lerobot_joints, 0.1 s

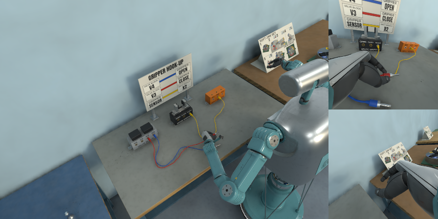R joints 19 45 4 133 18 -85 105, 520 -369 231, 74 34 -57, 42 -91 0, 15, tips 15 26 124, 15 68 126, 6 43 74. L joints -25 57 9 125 73 -29 37, 395 264 59, 13 -75 -65, -99 -15 -3, 2, tips 15 -35 124, 16 -60 125, 7 -45 62. Torso joints 319. Base. Camera -293 901 1301, 63 -30 -72, -54 -83 -14
{"right_j1.pos": 18.6, "right_j2.pos": 45.2, "right_j3.pos": 3.9, "right_j4.pos": 133.5, "right_j5.pos": 17.6, "right_j6.pos": -85.1, "right_j7.pos": 105.1, "right_grip.pos": 15, "right_thumb_x.pos": 15.1, "right_thumb_y.pos": 26.0, "right_thumb_z.pos": 124.0, "right_index_x.pos": 15.5, "right_index_y.pos": 67.5, "right_index_z.pos": 125.5, "right_middle_x.pos": 6.1, "right_middle_y.pos": 43.5, "right_middle_z.pos": 74.3, "left_j1.pos": -24.5, "left_j2.pos": 57.4, "left_j3.pos": 9.1, "left_j4.pos": 125.0, "left_j5.pos": 73.2, "left_j6.pos": -28.9, "left_j7.pos": 37.4, "left_grip.pos": 3, "left_thumb_x.pos": 15.0, "left_thumb_y.pos": -35.2, "left_thumb_z.pos": 123.5, "left_index_x.pos": 16.0, "left_index_y.pos": -59.8, "left_index_z.pos": 124.5, "left_middle_x.pos": 6.9, "left_middle_y.pos": -45.4, "left_middle_z.pos": 62.3, "t1.pos": 318.5, "forward.pos": 0.0, "left.pos": 0.0, "turn_left.pos": 0.0}

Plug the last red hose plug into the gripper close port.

{"right_j1.pos": 18.7, "right_j2.pos": 45.2, "right_j3.pos": 3.9, "right_j4.pos": 133.4, "right_j5.pos": 17.6, "right_j6.pos": -85.1, "right_j7.pos": 105.1, "right_grip.pos": 15, "right_thumb_x.pos": 15.3, "right_thumb_y.pos": 25.8, "right_thumb_z.pos": 124.0, "right_index_x.pos": 15.5, "right_index_y.pos": 68.4, "right_index_z.pos": 125.3, "right_middle_x.pos": 6.0, "right_middle_y.pos": 43.7, "right_middle_z.pos": 73.9, "left_j1.pos": -15.6, "left_j2.pos": 55.3, "left_j3.pos": 7.6, "left_j4.pos": 129.9, "left_j5.pos": 53.6, "left_j6.pos": -43.6, "left_j7.pos": 57.1, "left_grip.pos": 0, "left_thumb_x.pos": 16.0, "left_thumb_y.pos": -42.8, "left_thumb_z.pos": 121.0, "left_index_x.pos": 17.0, "left_index_y.pos": -51.7, "left_index_z.pos": 121.9, "left_middle_x.pos": 6.9, "left_middle_y.pos": -45.5, "left_middle_z.pos": 62.2, "t1.pos": 318.6, "forward.pos": 0.0, "left.pos": -0.1, "turn_left.pos": 0.0}
